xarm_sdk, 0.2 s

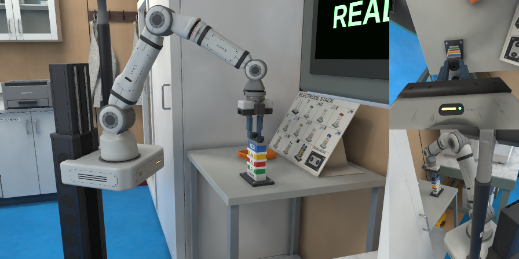R 584 43 160, -1 0 -100, 82 57 0, 23. Base. Camera 776 -1106 430, -33 92 -21, 94 34 -2
arm.set_servo_cartesian([583.9, 43.2, 160.1, -179.8, -0.4, 124.8])
arm.set_gripper_position(181)
base.move(0.0, 0.0, 0.0)

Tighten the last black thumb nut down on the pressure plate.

arm.set_servo_cartesian([584.0, 43.3, 159.9, -179.8, 0.1, 96.9])
arm.set_gripper_position(114)
